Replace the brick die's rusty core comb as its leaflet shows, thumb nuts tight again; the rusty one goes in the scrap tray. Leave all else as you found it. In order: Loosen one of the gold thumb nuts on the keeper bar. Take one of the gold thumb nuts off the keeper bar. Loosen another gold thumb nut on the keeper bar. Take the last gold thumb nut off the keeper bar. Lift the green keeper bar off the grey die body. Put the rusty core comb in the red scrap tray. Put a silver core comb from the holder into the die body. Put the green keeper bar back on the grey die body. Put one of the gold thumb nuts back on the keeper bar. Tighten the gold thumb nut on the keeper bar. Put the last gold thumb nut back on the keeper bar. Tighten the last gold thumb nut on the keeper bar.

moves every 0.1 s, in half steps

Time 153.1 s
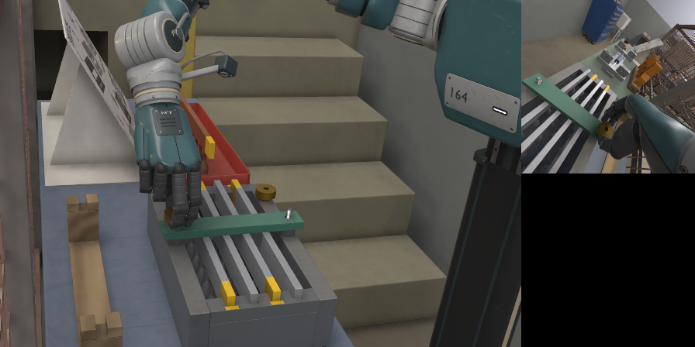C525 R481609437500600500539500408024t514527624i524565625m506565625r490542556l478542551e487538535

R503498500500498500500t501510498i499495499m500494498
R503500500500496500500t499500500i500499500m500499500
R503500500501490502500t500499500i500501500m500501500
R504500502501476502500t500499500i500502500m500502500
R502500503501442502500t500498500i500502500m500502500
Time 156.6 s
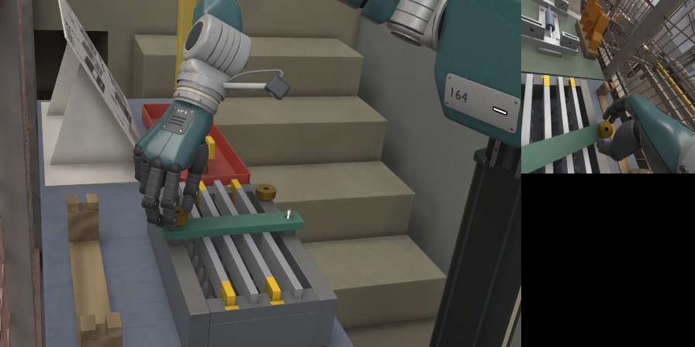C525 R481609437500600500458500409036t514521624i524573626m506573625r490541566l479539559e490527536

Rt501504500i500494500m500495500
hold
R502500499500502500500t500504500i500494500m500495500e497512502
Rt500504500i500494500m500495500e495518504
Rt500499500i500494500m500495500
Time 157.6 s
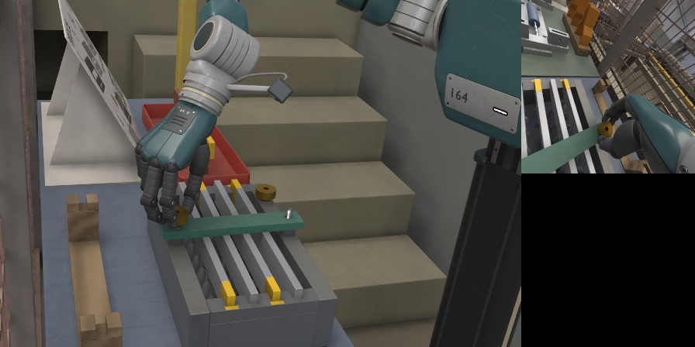C525 R481609437500600500448500415025t515527624i524566625m506567625r490541564l479539557e489531536

R501500502502596499500m500489496r500500497l500500497
R501500502500612500500
R504500502501618502500t501520494r500500497l500500498
R504500502503620500500l500501498
R506500501502622499500e520502391
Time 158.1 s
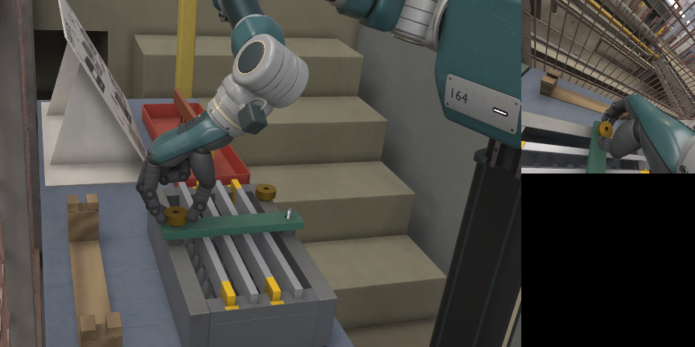C525 R481608437500600499400500509024t516526624i524565626m507566625r490540559l479540553e489535516

R506500501502622499500r500501497l500501498
R506500501502620499500e530502406
R506500501502620499500e537492411
R506500501500620500500
R506500501500620500500t500520494r499501499l500501499
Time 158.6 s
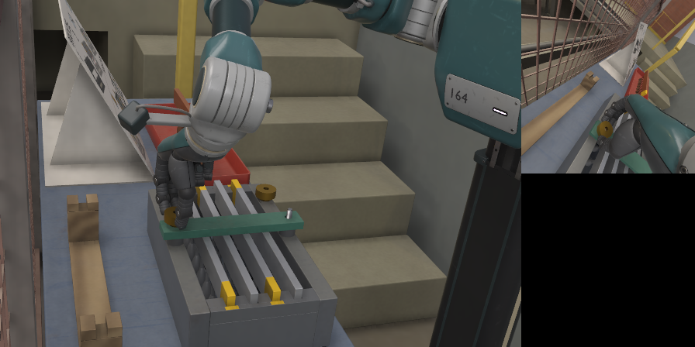C525 R481608437499600500466500594024t516526624i524565626m507566625r490541557l479540552e496536493

R504500499500620497500
R504500499499620498500
R504500499499620498500
R504500499499620498500e495528506
R503500500497620500500
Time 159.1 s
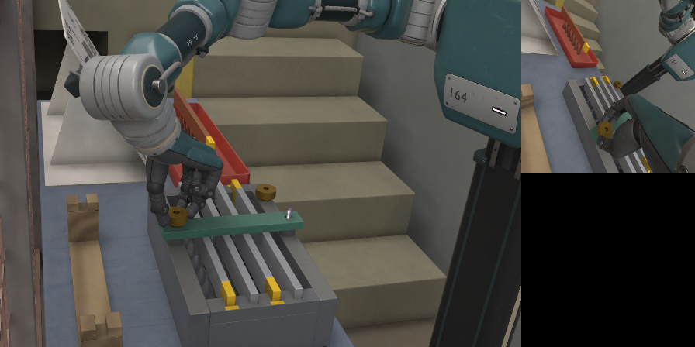C525 R481608437500600501569500572024t515526624i524565626m507566625r490542556l478541551e497546488

R503500500497620500500
R502500499497620500500
R500500500498622501500
R499500498498622501500
R499500498497620500500
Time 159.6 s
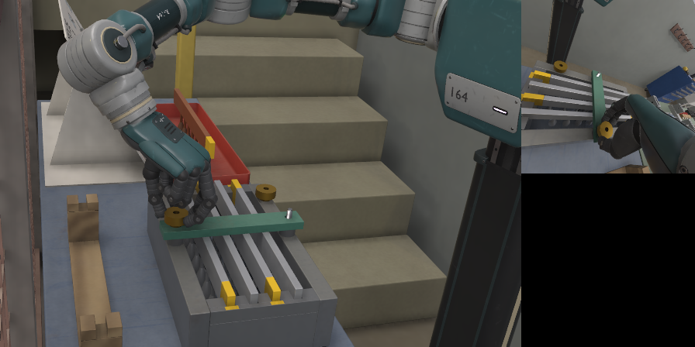C525 R481609437499600501598501481024t514526624i524565626m507566625r490542556l478541551e488547511

R499500498497620500500
R499500498498616501500
R500500500498608501500
R500498500497570500500
hold
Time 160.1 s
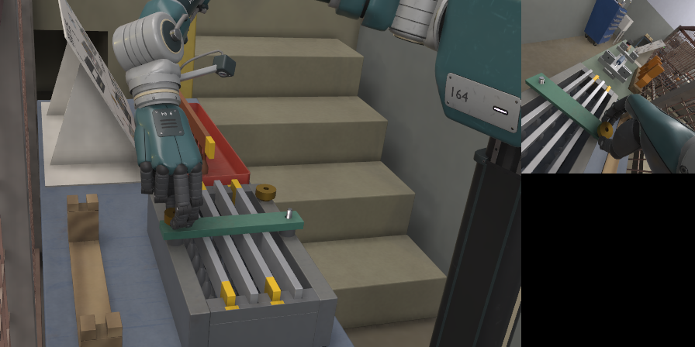C525 R482609437501600500540500408024t514526624i524565626m507566625r490542556l478541551e487540534

R500498500498504501500
Rt503521494r500501499l500501500
hold
Rt502517495i499491497m499492497r500501500
Rt500506499i500497499m500497499r500500501l500499500
R500500500501498502500t499500500i500501500m500501500r500499500
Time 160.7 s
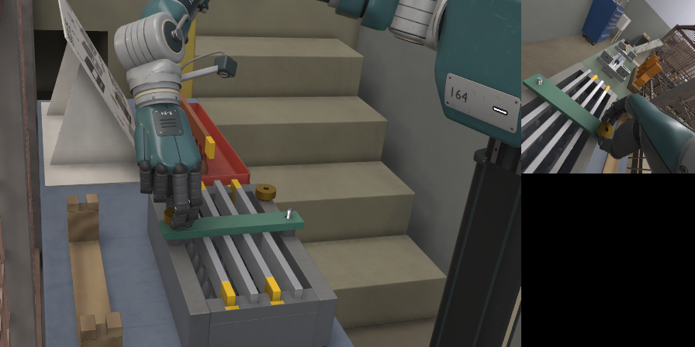C525 R482609437501600499540499408025t514526624i524565626m506566625r490543556l478542551e487540535

R500500500501490502500t500499500r500499500
R503500500501478502500t500498500i499502500m500502500
R502500503501444502500t500498500i499502500m500502500
R501500504501408502500t500496500i500505500m500505500r500500501l501500501
R502500503501388502500t500497500i500505499r500499504l501498503
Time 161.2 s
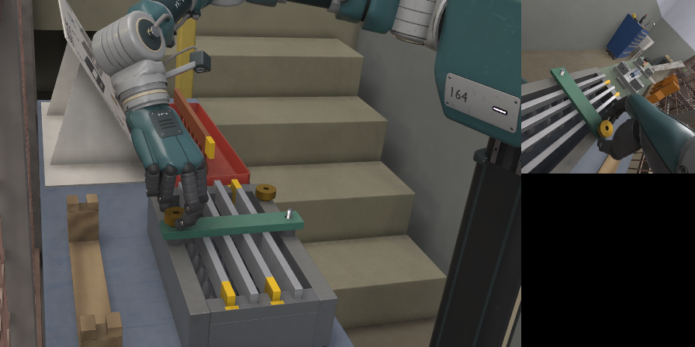C525 R481609438499600500572500431033t514523624i524570626m507571626r490542556l478541551e486545528

R504500502501384502500i500505499m500503499l501500504
R503498500501384502500i500502500m500501500r500499507l500499503
R503498500501384502500t501500500i500499500m500499500l501499505
R504500499501384502500m500499500r500499504
R502500499502384503500r500500502l501500504
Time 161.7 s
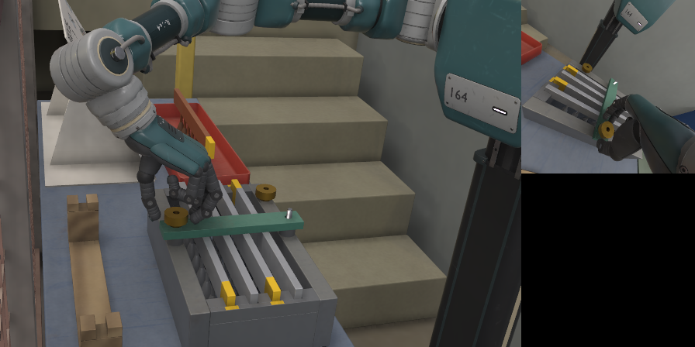C525 R481609438500600498595501530037t515521624i524572625m507573625r490540564l479539557e491549499

R502498499502384503500r500500502l500500502
R503498498502386503500e531476440
R503498498502386503500e525458457
R502496496502384503500
R502496496501384504500
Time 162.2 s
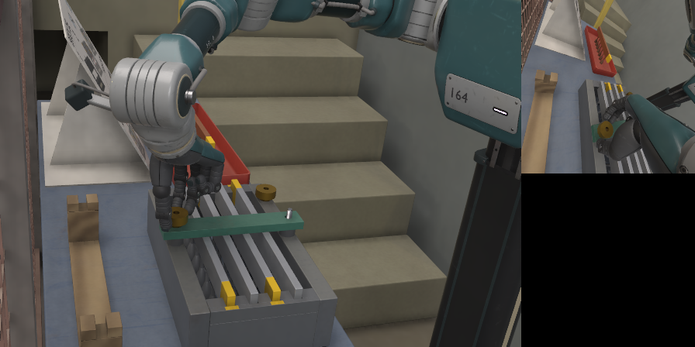C525 R481609437500600499520500598036t515521624i524572625m507572625r490540566l479539559e498541487

R502498499501384504500
R502498499501386502500e494456529
R505498496501386502500
R506498498501386502500
R507498500500386500500
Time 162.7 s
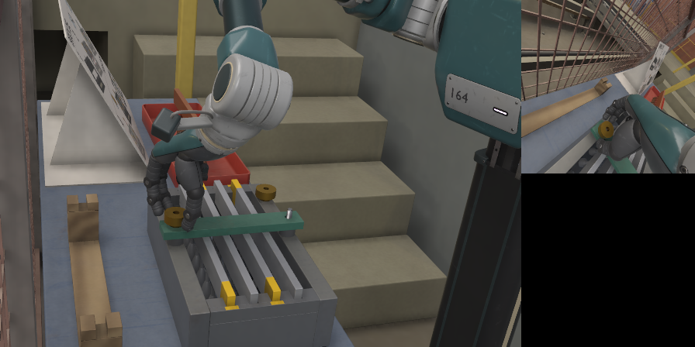C525 R481609436500600500430500572036t515521624i524572625m507572625r490540566l479539559e495530497

R506498501500386500500
R504498499501386502500
R504500499498386501500
R506500501498386501500
R502498503500390500500
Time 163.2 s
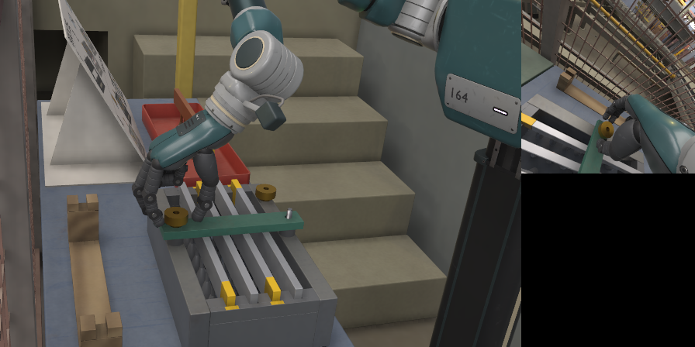C525 R482609436500600500407500464036t515521624i524572625m507572625r490540566l479539559e490527521

R500500503500396500500
R498500501498428501500
R500498500497468500500
hold
hold
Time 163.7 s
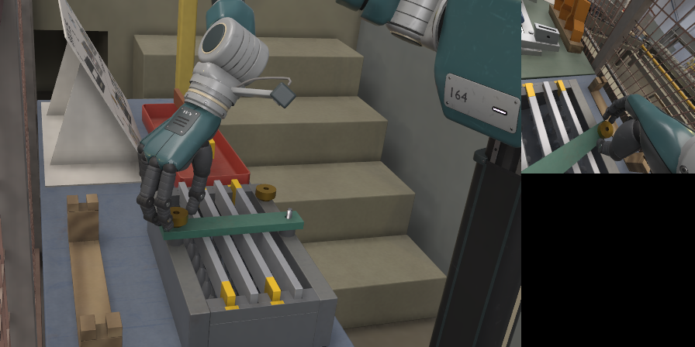C525 R482609437500600500439500421036t515521624i524572625m507572625r490540566l479539559e489529533

hold
hold
hold
R501500502
hold
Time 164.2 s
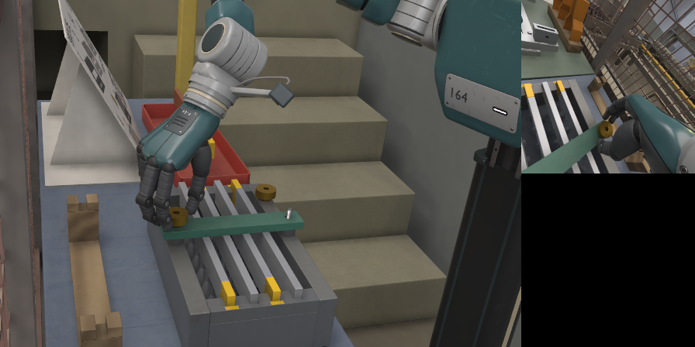C525 R481609437500600500438500421036t515521624i524572625m507572625r490540566l479539559e489529534

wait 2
Rt500504500i500496500m500497500
Rt500505500i500495500m500495500
hold
R502500499500502500500t500504500i500495500m500495500
Rt500499500i500495500m499500500
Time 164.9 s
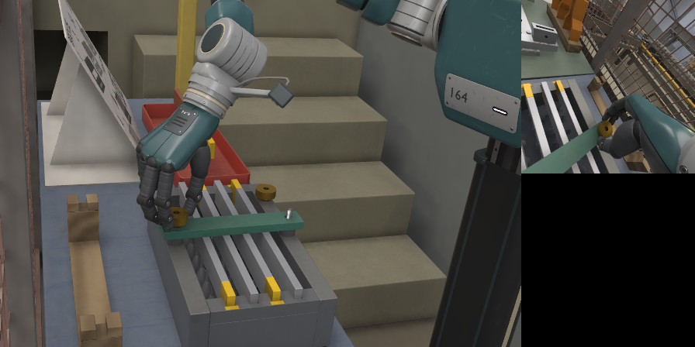C525 R481609437500600500438500421028t515525624i524567625m507568625r490540566l479539559e489529534

R503500500501502502500t500501500i500499500
R503500500501508502500t500509498i499497499m500497499r500500499l500500499
R503498500500520500500t501517496i499494498m500492498r500500497l501500497
R504500502500556500500t501512497i499495498m500494498e502492462
R503500500500594500500t501509498m500496499r500500497l501501497
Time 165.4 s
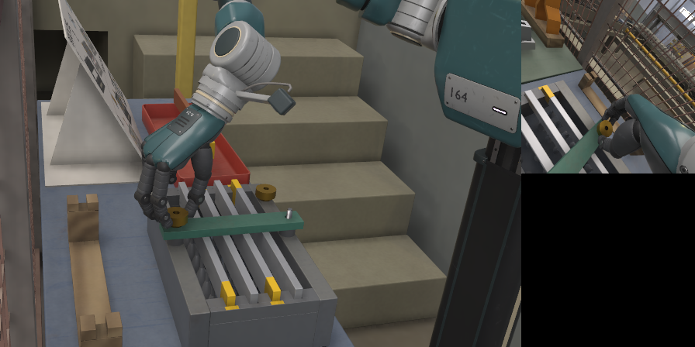C525 R481609437500600500418500443025t515527624i524567625m506567625r490540563l479539557e489529530

R503498500500612500500t501510497i498493498m500495498r500500497l501501497
R503498500500614500500t502513497m500494498e514500401
R503498500500616500500t502515496i499492498r500500497l500500498
R503498500500616500500t502518495i499491498m500493497r500500497l500500498
R503498500502616499500t502520494i499490497m500492497l500500498
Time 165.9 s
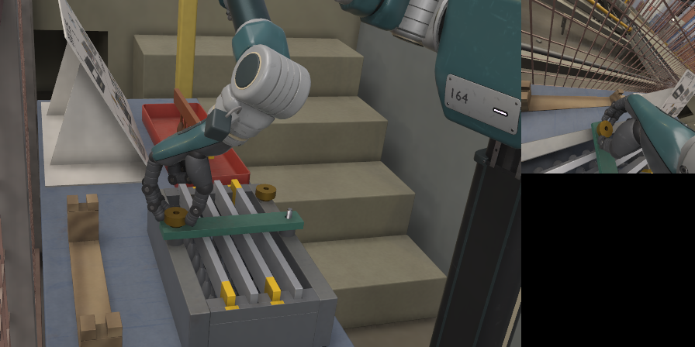C525 R481609437500600499411500545024t515527624i524566625m506566625r490540559l479540553e493530505

R503498500502614499500r500501497l500501498
R503500500502614499500t503521494i498489497m500491497e525522430
R503500500500614500500e527514438
R504498499500614500500
R503500500500614500500i498490497r499501499l500501499
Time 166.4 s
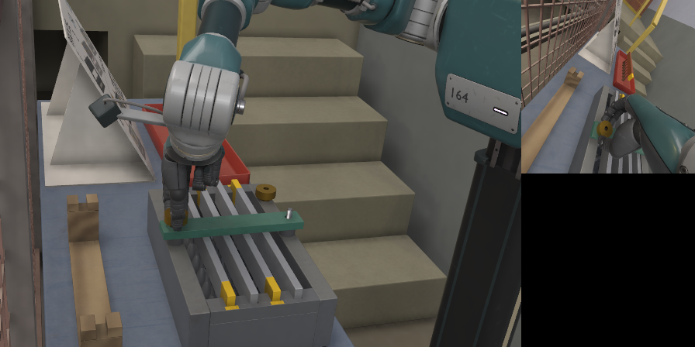C525 R481609437499600500486500599024t515527624i525565625m507566625r490541557l479541552e498536488

R501500502499614498500
R501500502499614498500
R501500502500616500500m499491497r500502499
R501500502500616500500
R500500503498614501500
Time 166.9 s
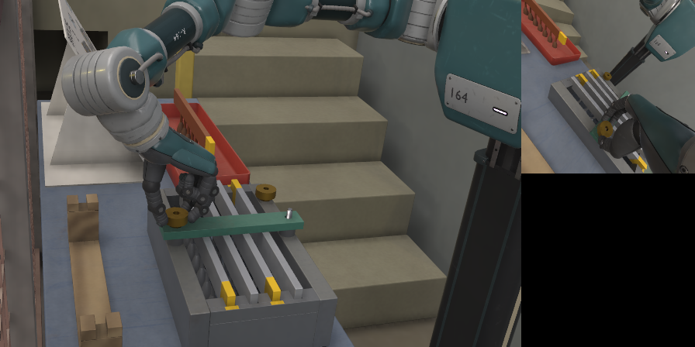C525 R481609437500600501580500560024t515527624i525565625m506566625r490543556l478542551e495546491

R500500503498614501500e466498579
R500500503497616500500
R501500502497616500500t505521493
R501498502498616501500
R501498502498608501500
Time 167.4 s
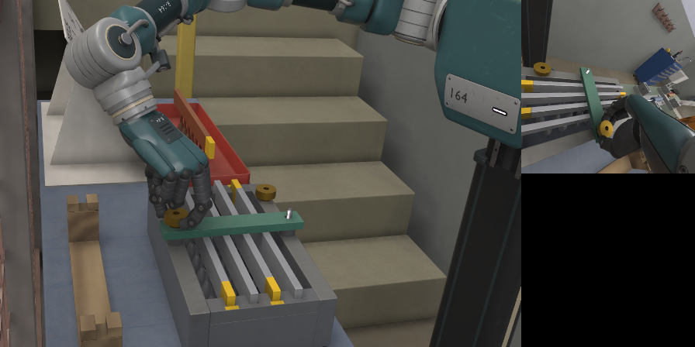C525 R481609437500600501587501450023t514528624i525566625m506566625r490543556l478542551e487543516

R502498503497568500500
R502498503497526500500t506520494i497488497m500490496
hold
R503498500
R503498500500504503500
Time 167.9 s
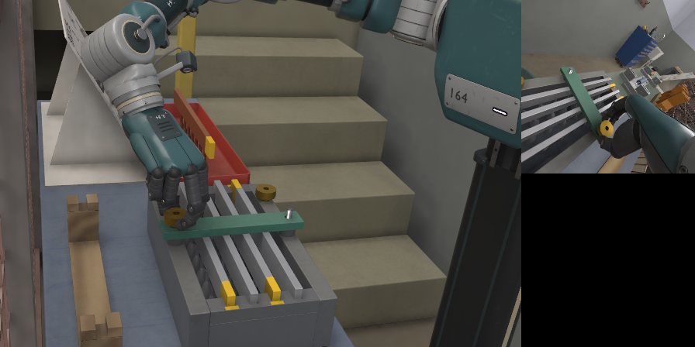C525 R481609437501600500575500433023t513528624i524566625m506567625r490543556l478542551e486541525

R503498500500530503500
R501498502498558501500
R501498502498564501500
R500498500498554501500t508520494m500489496
R499498498498532501500
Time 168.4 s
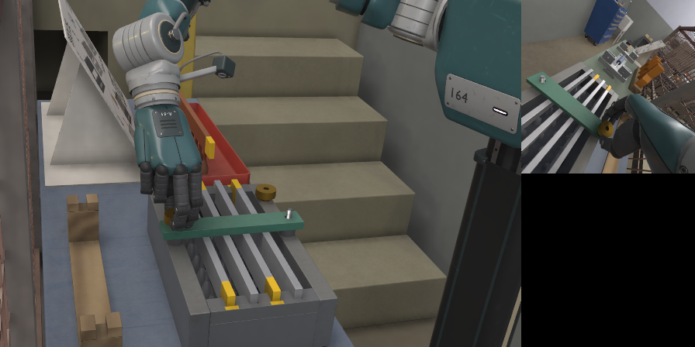C525 R481609437500600500542500409023t512528624i524566625m506568625r490543556l478542551e487536534

hold
Rt511520494
hold
Rt508515496i498491498m499491497
Rt502505499i499497499m500497499
R499498498501502502500t499500500i500501500m500501500
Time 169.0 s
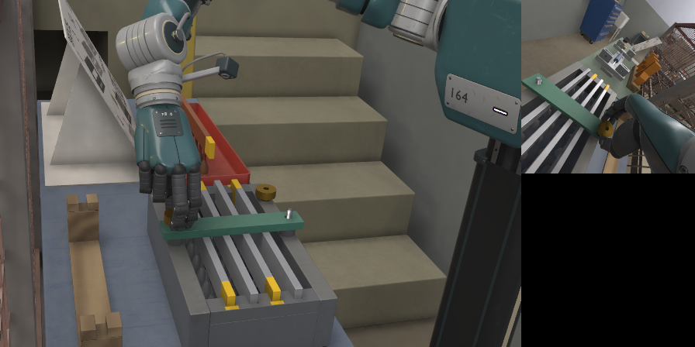C525 R481609437500600500537500407025t513528624i525566626m506568625r490543556l478542551e487535534

Rt499499500i500501500m500501500
R500494500t500498500i500501500m500502500
R502482499t500498500i499501500m500502500
R504468502500494500500t500494500i499505500m500505500r500499501l500499501
R515460514500466500500t502490500i499510499m500509500r500499502l501497503
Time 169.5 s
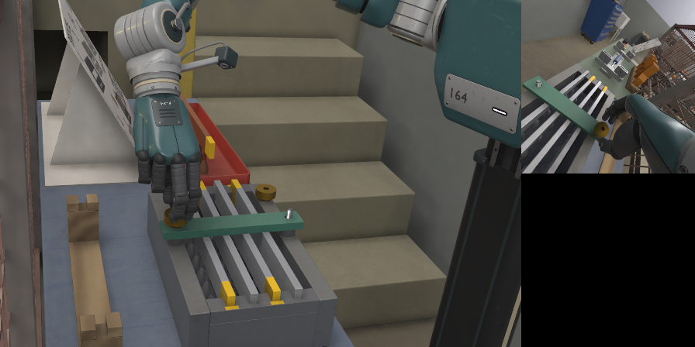C525 R481605438500600500541500409034t512523624i524571626m507573626r490543556l478541551e488533535

R527462527501436502500i499509499m500507500r500498506l500499504
R534478537501410502500i500505499r500499504l500499503
R541494542501392502500t501498500r500498507l500500506
R543502543500384500500r500499505
R545502544502384499500r500499505
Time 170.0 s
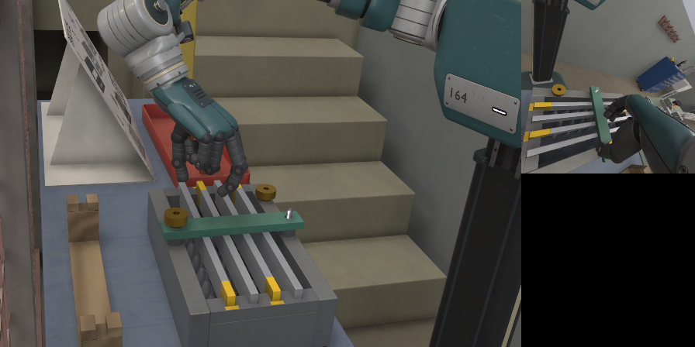C525 R490601448499600499597501476047t514516624i524578625m507578626r490540565l478539558e487538529

R543502545503384500500r500500502
R544502547503384500500l501500501
R544502547503384500500e505490456
R543502545503384500500e507484465
R543502543503382500500e512462469
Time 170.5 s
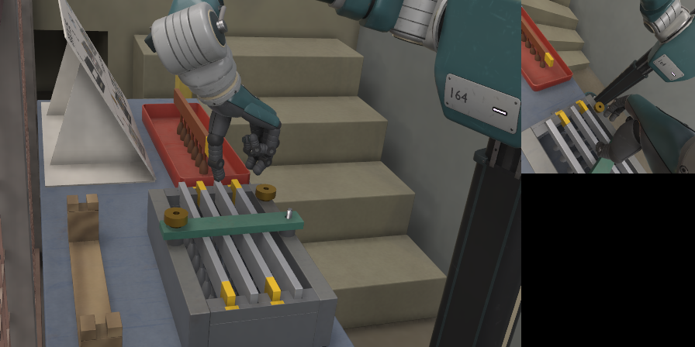C525 R499601459500600499576501565047t514516624i524578625m507578626r490540566l479539559e488537519

R545502544504384502500e519438471
R543500545502384503500e523428481
R540504545501388502500e519446491
R533522538503408500500e508478497
R526538528503432500500
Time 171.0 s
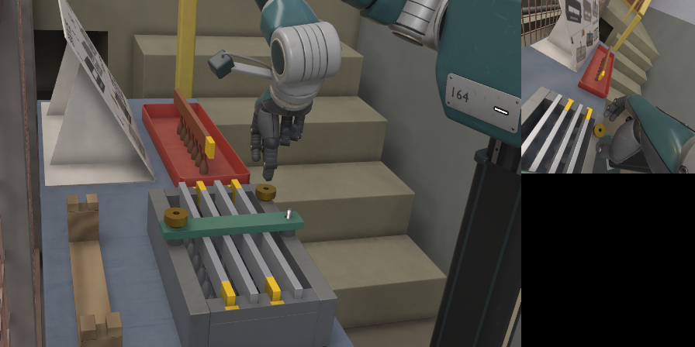C525 R509603471499600499486501599047t514516624i524578625m507578626r490540566l479539560e492524516

R515538514503462500500
R508528504
R504514499500498500500
hold
hold
hold
